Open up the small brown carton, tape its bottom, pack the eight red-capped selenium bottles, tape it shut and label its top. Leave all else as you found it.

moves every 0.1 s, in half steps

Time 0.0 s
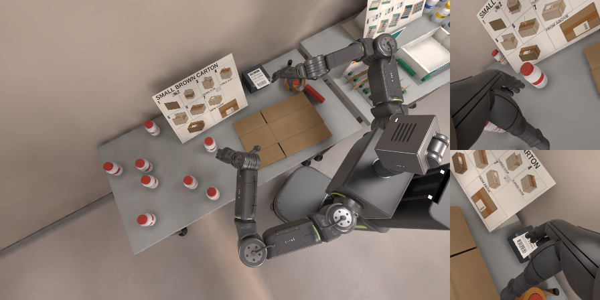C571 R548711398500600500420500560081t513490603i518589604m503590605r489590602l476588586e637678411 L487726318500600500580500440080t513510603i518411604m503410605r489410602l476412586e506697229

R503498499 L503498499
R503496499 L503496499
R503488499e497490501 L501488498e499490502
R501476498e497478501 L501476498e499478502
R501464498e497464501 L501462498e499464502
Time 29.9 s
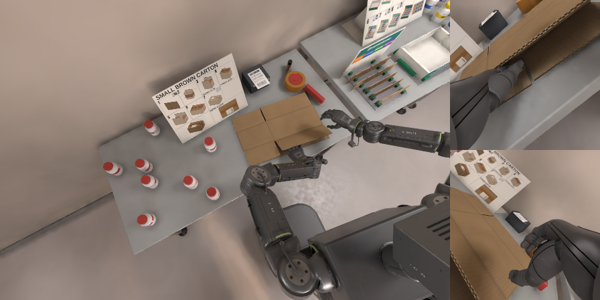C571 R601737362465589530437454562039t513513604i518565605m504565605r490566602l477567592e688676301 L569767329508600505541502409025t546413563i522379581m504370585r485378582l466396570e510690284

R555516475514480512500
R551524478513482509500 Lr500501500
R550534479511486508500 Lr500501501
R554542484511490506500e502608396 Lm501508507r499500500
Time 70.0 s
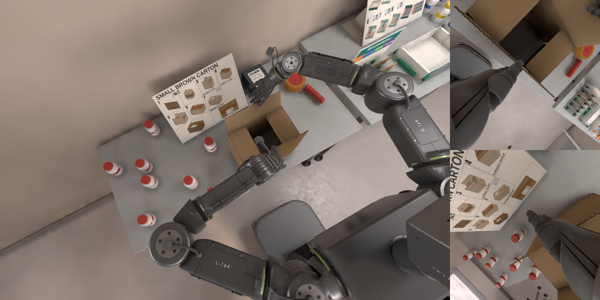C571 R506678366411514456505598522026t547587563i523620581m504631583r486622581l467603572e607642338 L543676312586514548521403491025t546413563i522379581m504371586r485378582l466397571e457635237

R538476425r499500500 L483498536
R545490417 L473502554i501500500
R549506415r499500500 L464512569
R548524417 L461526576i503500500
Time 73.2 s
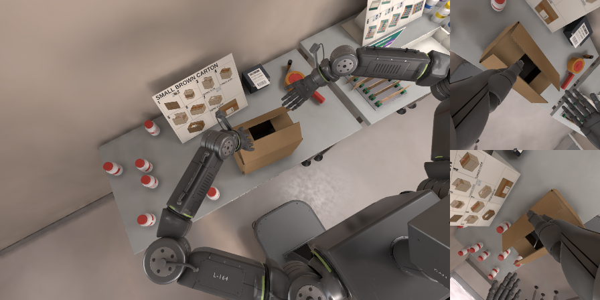C571 R535661352410518461509597524024t547587563i523620581m504627589r485622582l467603572e643627337 L515661323588518545524403493024t546413563i522381583m504371586r485378582l466397571e456633231

R630496482501506494500 L368496517499504506500
R610530491502504492500 L390530506499502506500e498514492
R585568503504502493500 L417568493499502506500e497520489
R564602512504500493500 L438600484497500505500e496530486
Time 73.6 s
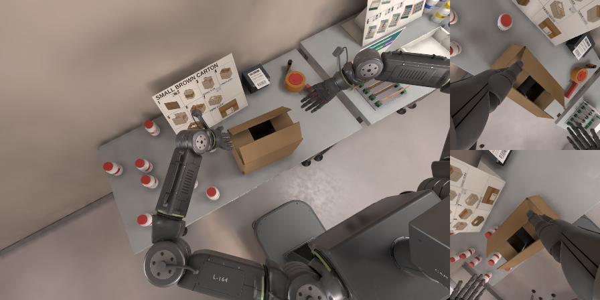C571 R552664351409521464513596524024t547587563i523620581m504627589r485622582l467603572e659629331 L497664325588521543526404493024t546413563i522381583m504371586r485378582l466397571e455635229

R549616515503500495500 L451616480499498506500
R529622505508500498500e514534496 L473620483504498509500
R511622492512502502500 L499624486510498510500
R498622478518502505500 L519622490515500510500i500498497
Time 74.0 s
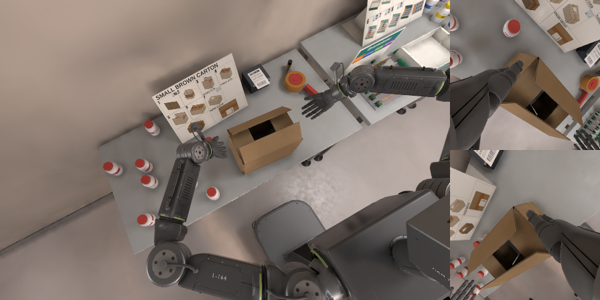C571 R558684352409523466514595529024t547587563i523620581m504627589r485622582l467603572e662635330 L492684323587524543530405491024t546413563i522381583m504371586r485378582l466397571e454641226

R489622474519500508500 L528622490518500510500
R486622472519500508500 L532622492520500509500
R483616473519500508500 L533616493519498508500e506544506
R479586472 L535586499514498508500
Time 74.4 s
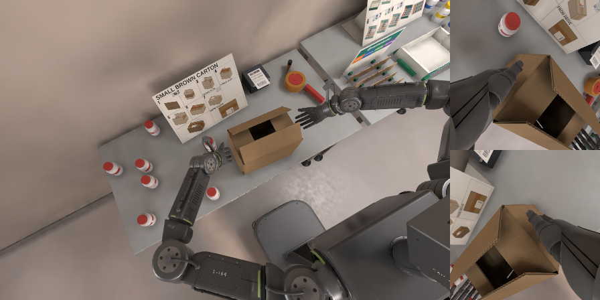C571 R556701349408523468510592537024t547587563i523620581m504627589r485622582l467603572e660641331 L495701322586523545534408482024t546413563i522381583m504371586r485378582l466397571e455649226

R472548476509500505500 L537550504
R469520478 L538520509
R468504480 L536504513502500501500
R475490484 L526488510
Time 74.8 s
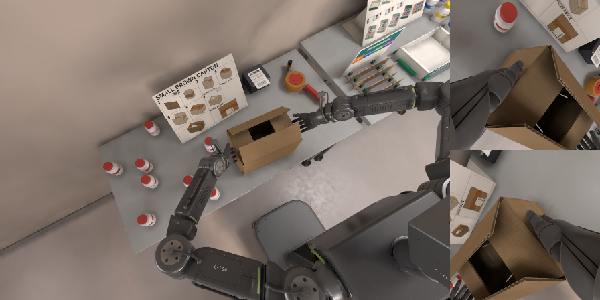C571 R551707346408523468509591540024t547587563i523620581m504628587r485622582l467603572e655643333 L501707324585523547536409479025t546413563i522380583m504370585r485378582l466397571e456651228

R484478491m500502497 L518478505500498500500
R491478504500490500500 L520478493500490500500i500500499m500501501
R494482515500478500500 L527484483500480500500i500503503m500502502r500501501
R496490523499470502500m500497503 L535490474501472498500i500501500
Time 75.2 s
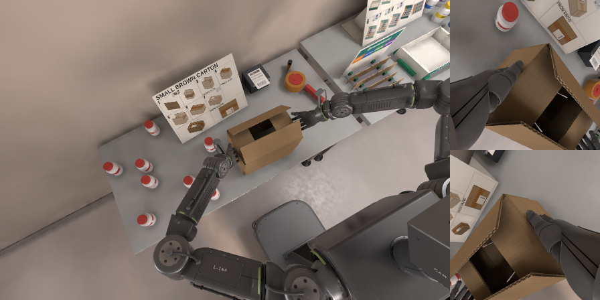C571 R550705347410525464508591541026t547587563i522621581m504630584r485622581l467603572e654642334 L503705323582525552538409482025t546413563i522380582m504370584r485378581l466397571e455649228

R496494525499466502500m500499501 L538494473502468496500i500503503m500503503r500501502
R496500516498474504500i500499502m500496503 L532500479502476496500i501500498m500503503e498492495
R496506507500482504500m500498500 L523506487i501500498
R496510500m500496503 L515512494i501499497
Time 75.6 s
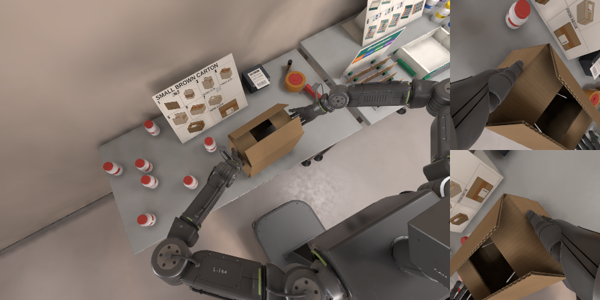C571 R550705350415524453503591542026t547587563i522622580m503631583r485622581l467603572e652645335 L507705320575524562540409487025t546413563i522380582m504370584r485378581l466397571e455647226

R500514500i500500501m501497501 L506514494i501500498
R520510513m501498500 L483512481i501500497m500503504
R544500528i500498502e524504490 L459500466i500503501
R552464535497500501500i500500499m500499501 L451466464499500497500i500499497m500503504r500499499
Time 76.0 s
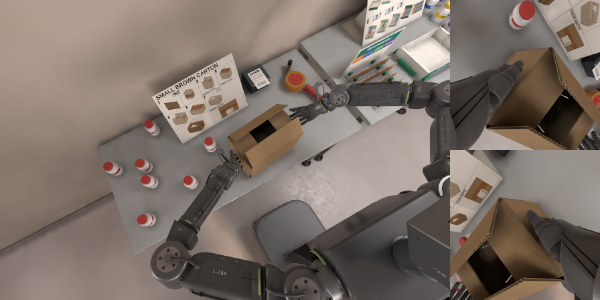C571 R553707352416524452502591542024t547587563i522619584m504628583r485622582l467603572e653647334 L504707318575523562539409487023t546413563i523381582m504373587r485378582l466397571e455647224

R545424531494500499500i500501498m500502500 L455426469497500496500i499500500m500499500r500499498
R532394524495500497500 L465396476496500495500i500500501
R525382521493500496500m500500502 L471382482494500494500m500499498
R524376522493500496500 L472376485494500494500i500500501m500499499r500499499
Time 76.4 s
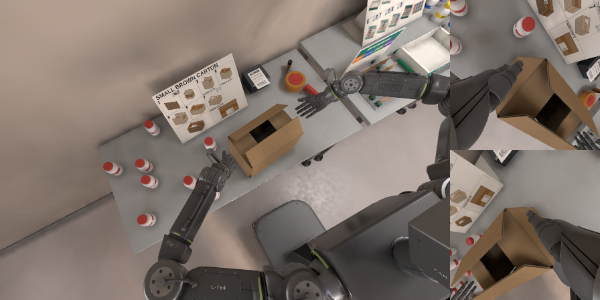C571 R558692356416523451503592539024t547587563i522619584m504630584r485622582l467603572e658642332 L497692314575524562538408490024t546413563i523381582m504372587r486379584l466397571e454642215

R522374521493500496500e512474495 L474374486494502494500e501460469
R522374521493498496500e507454495 L474372486494502494500i500499499r500498498e502470483
R522380519493498496500 L476378485494502494500m500500499r500498498e503464481
R517410514 L482408488m500499499
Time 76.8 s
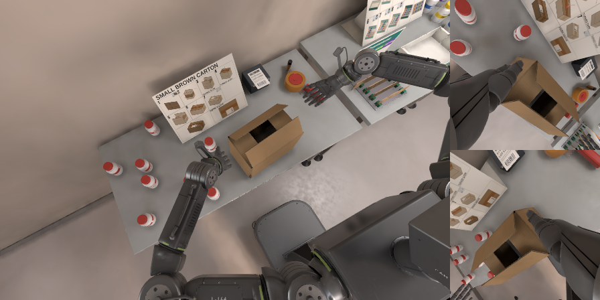C571 R561676360416523450505593536024t547587563i522619584m504629585r485622582l467603572e660636331 L494676313576524561535407492025t546413563i522380581m504371586r485378581l466397571e454637210

R511446506
R504476500498500499500
hold
Lr500501500
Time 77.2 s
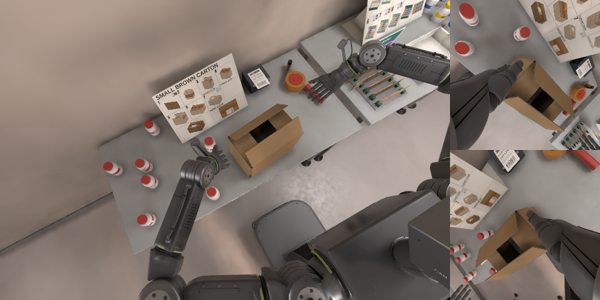C571 R562669361417523450506594534024t547587563i522619584m504629585r485622582l467603572e661634331 L492669312576524560534406493025t546413563i522380581m504370584r485377581l466397571e454635209

hold
Lt501500500r500501501
Lt509506503i499504505m500503503
Lt519526517i498511512m500509509r501505506l501501501
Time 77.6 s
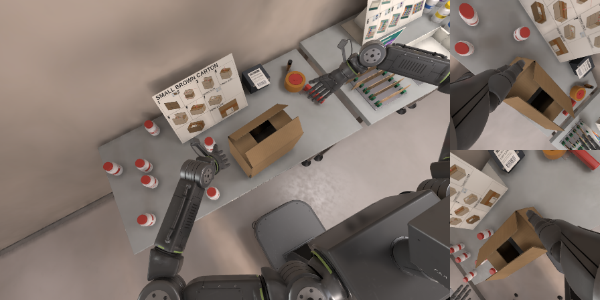C571 R562669360417523450506594534024t547587563i522619584m504629585r485622582l467603572e661634331 L492669312576523560534406493026t551416564i522381584m504372587r486378582l466397571e454635209

Lt512552532i496523519m500522516r502512511l502502503
Lt485572538i496523516m500531516r503520515l506508509
Lt451574527m500529511r503526515l509514513
Lt453551511i499510505m500518505l507510509
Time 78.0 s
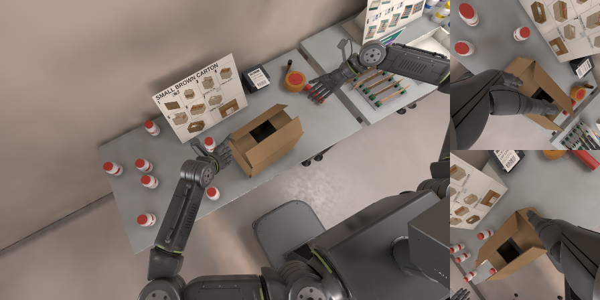C571 R562669361417523450506594534024t547587563i522619584m504629585r485622582l467603572e661634331 L492669312576523560534406493075t533493606i518406602m504405604r489402599l474407582e454635209

Lt473526500i500506503m500509502
Lt489511497r500504502l501503502
Ri500501499 Lt495504499r500502501
Rt508494503i499497503m500498502 Ll501502502
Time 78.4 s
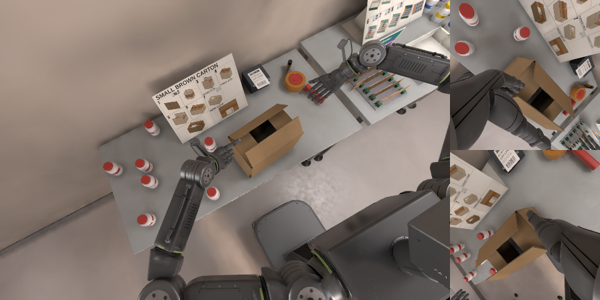C571 R562669361417523450506594534024t547587563i522619584m504629585r485622582l467603572e661634331 L492669312576523560534406493080t514510604i518410604m504410606r489409602l476411585e454635209

Rt519473517i498488511m499489510r501495505l500499501 Ll501502501
Rt513448532i497481515m499478515r502487512l503496505 Ll501501501
Rt485428538i497475516m499467516r503482514l506490510
Rt450426527m500475509r503481513l508489511
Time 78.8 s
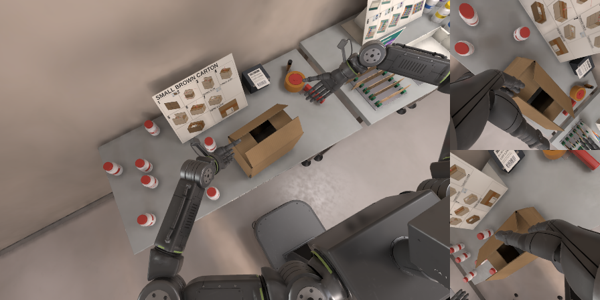C571 R562669361417523450506594534050t561541592i519600599m503607601r487610592l470599577e661634331 L492669312576523560534406493080t513510603i518411604m504411606r489410602l477413586e454635209

Rt456453512i499489505m500483504r502485508
Rt470474500i499496502r501488505l503496503
Rt490489497m500496501r501491503l502496503
Rt494494498
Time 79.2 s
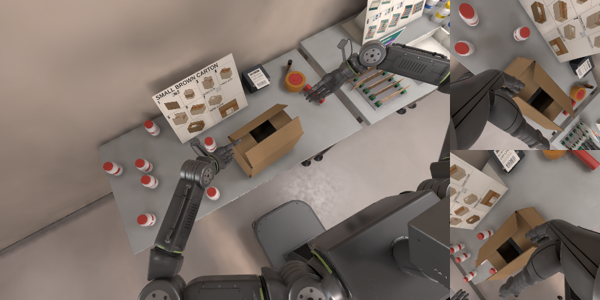C571 R562669361417523450506594534081t515491604i518589604m503590605r489592601l476588586e661634331 L492669312576523560534406493080t513510603i518411604m504411606r489410602l477413586e454635209

Rt497497499l501500500
hold
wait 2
L492488493507516520500
L483476489515530540500
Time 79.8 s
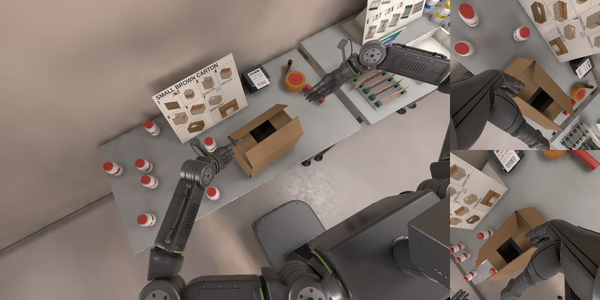C571 R562669361417523450506594534081t513489603i518589604m503589605r490590602l477587586e661634331 L492669312577524560535407492080t513510603i518411604m504411606r489410602l477413586e454635209

L475468487522544555500
L473468483525550564500
L473472483525552566500
L475474484525554566500
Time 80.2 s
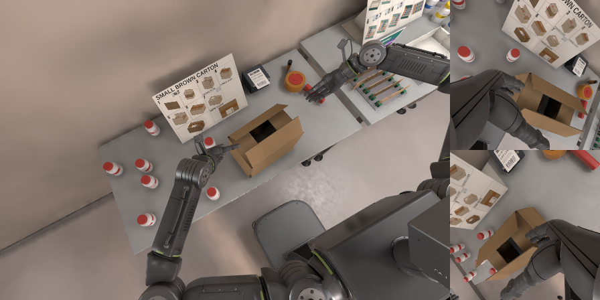C571 R562669361417523450506594534081t513489603i518589604m503589605r490590602l477587586e661634331 L488665310579542545557424470080t513510603i518411604m504411606r489410602l477413586e454634208

L475480484525554566500
L476482482525554566500
L476486482527552567500
L477490480527552567500
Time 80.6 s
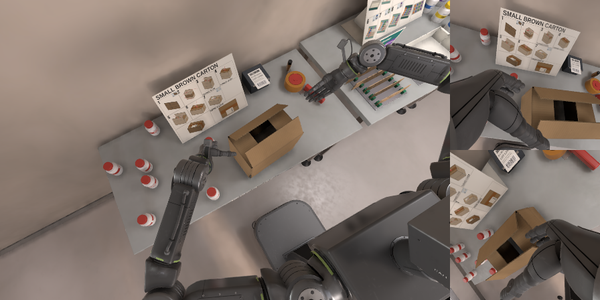C571 R562669361417523450506594534081t513489603i518589604m503589605r490590602l477587586e661634331 L484663307573560532566448446080t513510603i518411604m504411606r489410602l477413586e454633205

L478494481525552566500
L479498480525552566500
L479504480525552566500
L479508480525554566500
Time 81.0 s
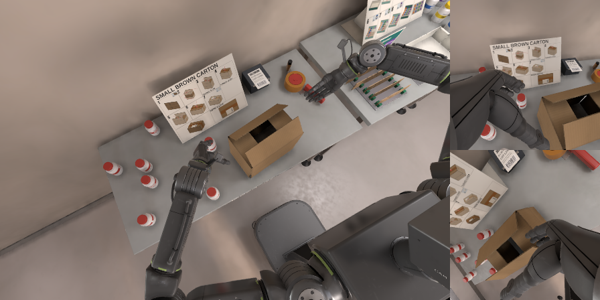C571 R562669361417523450506594534081t513489603i518589604m503589605r490590602l477587586e661634331 L480663304553581523559484421080t513510603i518411604m504411606r489410602l477413586e455634201

L479512480525554566500
L480516478525554566500
L478522477525552566500
L478526477527552567500
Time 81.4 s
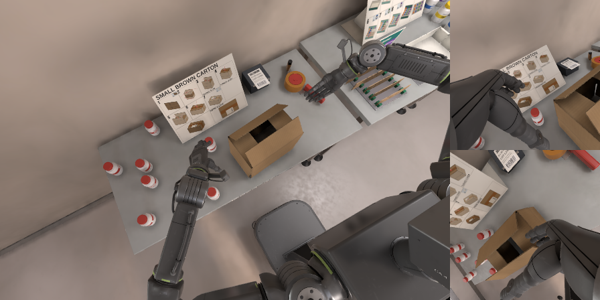C571 R562669361417523450506594534081t513489603i518589604m503589605r490590602l477587586e661634331 L476665302532592523538510408080t513510603i518411604m504411606r489410602l477413586e456637195

L478530477527552567500
L480532478525550564500
L487526482517538548500
hold
